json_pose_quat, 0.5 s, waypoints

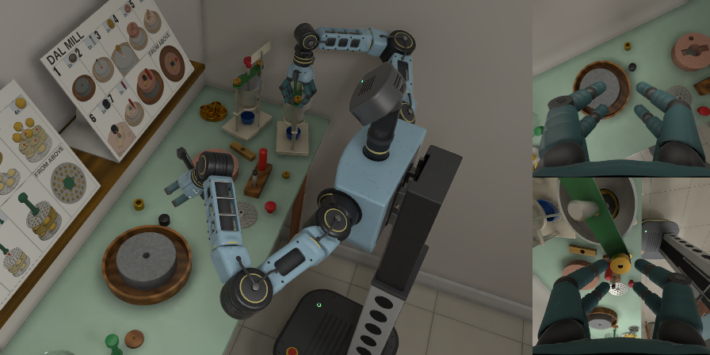R 407 -270 263, -1 15 -99, -100 -3 1, 34, tips 18 -25 131, 19 25 131, -19 25 131, -19 -25 131. L 466 282 300, 55 -7 -83, -27 -96 -10, 39, tips 18 27 131, 19 -28 131, -19 -27 131, -19 27 131. Base. Camera -149 1011 1386, 31 -61 -73, -87 -49 4
{"right": {"position": [0.407, -0.270, 0.263], "rotation": [0.051, -0.716, 0.694, 0.059], "gripper": 0.034, "thumb": [0.018, -0.025, 0.131], "index": [0.019, 0.025, 0.131], "middle": [-0.019, 0.025, 0.131], "ring": [-0.019, -0.025, 0.131]}, "left": {"position": [0.466, 0.282, 0.300], "rotation": [0.006, -0.945, 0.147, -0.292], "gripper": 0.039, "thumb": [0.018, 0.027, 0.131], "index": [0.019, -0.028, 0.131], "middle": [-0.019, -0.027, 0.131], "ring": [-0.019, 0.027, 0.131]}, "base": [0.000, 0.000, 0.000]}

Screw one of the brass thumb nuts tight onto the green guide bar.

{"right": {"position": [0.390, -0.284, 0.263], "rotation": [0.002, -0.994, 0.079, 0.078]}, "left": {"position": [0.466, 0.283, 0.299]}, "base": [0.000, 0.000, -0.001]}
